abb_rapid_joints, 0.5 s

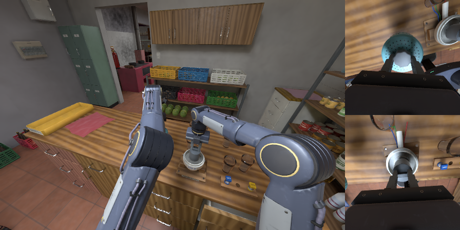R joints -29 37 -5 76 -16 76 39, 506 -56 171, 0 0 -100, -18 -98 0, 26. L joints -45 53 -77 58 33 95 133, 553 167 240, 0 -1 -100, -54 -84 1, 46. Torso joints 510. Base. Camera 62 12 665, 83 11 -54, 13 -99 0
T_ROB_R: MoveAbsJ [-28.6,36.9,-5.1,75.6,-15.6,76.5,39.5], vmax, fine, tool0;
T_ROB_R: g_MoveTo 26.4;
T_ROB_L: MoveAbsJ [-45.3,53.0,-77.1,58.3,32.8,95.1,132.7], vmax, fine, tool0;
T_ROB_L: g_MoveTo 46.2;
Set_torso [510.3];
Set_base [0.0,0.0,0.0];

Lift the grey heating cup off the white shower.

T_ROB_R: MoveAbsJ [-25.4,29.1,-6.0,75.9,-16.1,82.5,33.5], vmax, fine, tool0;
T_ROB_R: g_MoveTo 0.0;
T_ROB_L: MoveAbsJ [-45.2,53.0,-77.1,58.2,32.8,95.1,132.7], vmax, fine, tool0;
T_ROB_L: g_MoveTo 36.4;
Set_base [0.0,0.1,0.0];
